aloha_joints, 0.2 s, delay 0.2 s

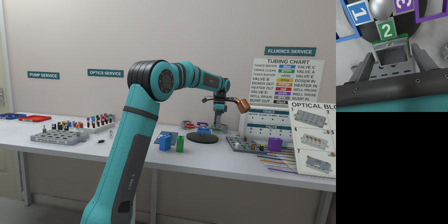R joints 47 15 79 0 85 60, 573 -554 95, 0 0 -100, 96 -29 0, 75. Base. Camera -320 -126 312, 97 -15 -17, -14 -99 5
[0.824, 0.267, 1.385, 0.000, 1.487, 1.042, 0.69, 0.000, 0.000, 0.000]

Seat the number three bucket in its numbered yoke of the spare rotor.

[0.796, 0.289, 1.283, -0.079, 1.509, 0.956, 0.69, 0.000, 0.000, 0.000]
